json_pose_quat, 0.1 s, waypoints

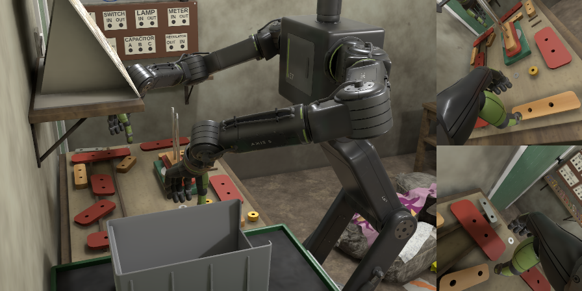R 584 -204 83, 0 0 -100, 38 -93 0, 78, tips 14 0 124, 21 94 126, 4 93 125, -13 94 121, -28 93 108. L 476 251 77, 0 -1 -100, -21 98 -1, 54, tips 15 -12 124, 21 -81 125, 4 -82 125, -12 -81 121, -27 -84 109. Base. Camera 701 1181 630, -27 -88 -40, -95 30 -1
{"right": {"position": [0.584, -0.204, 0.083], "rotation": [0.001, 0.982, 0.191, 0.000], "gripper": 0.078, "thumb": [0.014, 0.000, 0.124], "index": [0.021, 0.094, 0.126], "middle": [0.004, 0.093, 0.125], "ring": [-0.013, 0.094, 0.121], "little": [-0.028, 0.093, 0.108]}, "left": {"position": [0.476, 0.251, 0.077], "rotation": [0.002, 0.106, -0.994, 0.003], "gripper": 0.054, "thumb": [0.015, -0.012, 0.124], "index": [0.021, -0.081, 0.125], "middle": [0.004, -0.082, 0.125], "ring": [-0.012, -0.081, 0.121], "little": [-0.027, -0.084, 0.109]}, "base": [0.000, 0.000, 0.000]}

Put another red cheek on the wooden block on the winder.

{"right": {"position": [0.599, -0.204, 0.073], "rotation": [0.000, 0.999, 0.055, 0.001], "thumb": [0.015, 0.000, 0.124], "index": [0.021, 0.093, 0.126], "middle": [0.004, 0.094, 0.125]}, "left": {"position": [0.479, 0.273, 0.059], "rotation": [0.001, 0.013, -1.000, 0.000], "thumb": [0.016, -0.012, 0.124]}, "base": [0.000, 0.000, -0.001]}
